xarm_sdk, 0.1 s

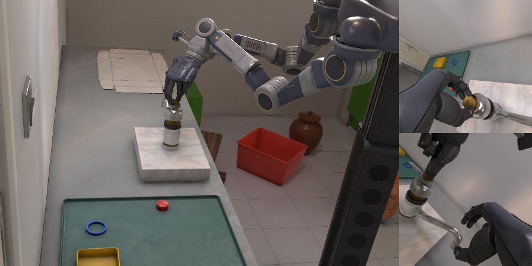R 548 -210 200, 27 21 -94, 74 57 34, 46, tips 15 17 124, 24 77 125, 7 77 125, -10 40 66, -21 39 60. L 535 -40 226, 0 0 -100, -52 -85 0, 18, tips 15 -31 124, 24 -64 125, 7 -65 125, -10 -42 56, -22 -42 51. Base. Camera 375 1434 884, 4 -89 -46, -99 -11 11
right.set_servo_cartesian([548.3, -209.8, 200.2, 159.9, 0.0, 127.6])
right.set_gripper_position(404)
right.move_thumb(15.1, 16.6, 124.0)
right.move_index(23.6, 77.0, 125.2)
right.move_middle(6.5, 77.3, 125.3)
right.move_ring(-9.8, 40.4, 66.1)
right.move_little(-21.1, 39.0, 59.7)
left.set_servo_cartesian([534.8, -40.0, 226.3, 180.0, 0.2, -31.6])
left.set_gripper_position(160)
left.move_thumb(15.1, -31.4, 123.7)
left.move_index(23.7, -63.6, 124.7)
left.move_middle(6.6, -65.4, 125.1)
left.move_ring(-9.7, -42.2, 56.3)
left.move_little(-22.0, -41.6, 51.1)
base.move(0.0, 0.0, 0.0)

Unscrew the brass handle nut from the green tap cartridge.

right.set_servo_cartesian([548.2, -209.3, 200.5, 159.9, 0.0, 127.6])
right.set_gripper_position(406)
right.move_thumb(15.1, 15.7, 124.4)
right.move_index(23.3, 77.1, 125.3)
right.move_middle(6.5, 77.1, 125.3)
right.move_ring(-9.9, 40.5, 66.6)
right.move_little(-20.8, 38.7, 60.2)
left.set_servo_cartesian([535.1, -38.9, 226.2, 179.9, 0.3, -19.3])
left.set_gripper_position(32)
left.move_thumb(15.6, -39.4, 121.7)
left.move_index(23.2, -60.0, 124.2)
left.move_middle(6.1, -60.8, 123.6)
left.move_ring(-9.8, -41.6, 56.8)
left.move_little(-21.7, -41.7, 51.1)
base.move(0.0, -0.1, 0.0)
